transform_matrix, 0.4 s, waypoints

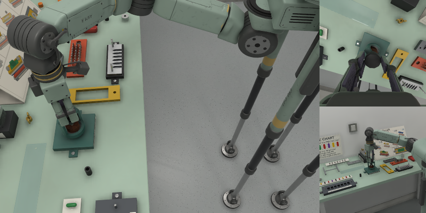R 738 286 116, 0 0 -100, 49 -87 0, 42. Base. Camera 469 709 759, 4 -58 -82, -100 -7 0
matrix: 0.870 0.493 0.005 0.738 0.493 -0.870 0.000 0.286 0.004 0.002 -1.000 0.116; gripper: 0.042
base: 0.000 0.000 0.000

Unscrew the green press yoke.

matrix: 0.649 0.760 0.001 0.737 0.760 -0.649 -0.003 0.286 -0.002 0.002 -1.000 0.116; gripper: 0.033
